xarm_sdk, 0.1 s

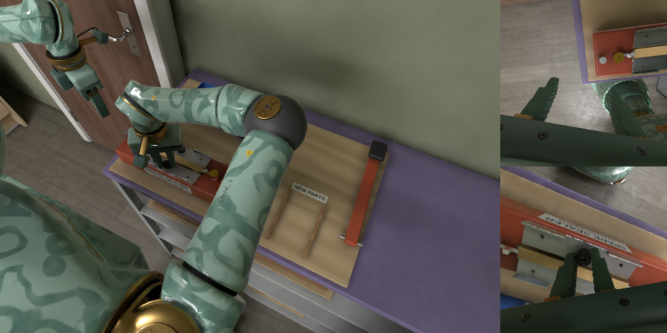R 379 43 98, 0 -1 -100, -57 82 -1, 20. L 400 233 199, -1 0 -100, -35 -94 0, 66. Base. Camera 101 -322 739, 48 23 -85, 44 -90 1
right.set_servo_cartesian([379.4, 42.7, 97.8, -179.5, -0.3, -145.6])
right.set_gripper_position(152)
left.set_servo_cartesian([399.7, 233.0, 199.4, 179.9, 0.4, -20.4])
left.set_gripper_position(506)
base.move(0.0, 0.0, 0.0)

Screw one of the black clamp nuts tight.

right.set_servo_cartesian([379.2, 42.1, 93.3, -179.5, -0.3, -147.1])
right.set_gripper_position(3)
left.set_gripper_position(510)
base.move(0.1, 0.1, 0.0)
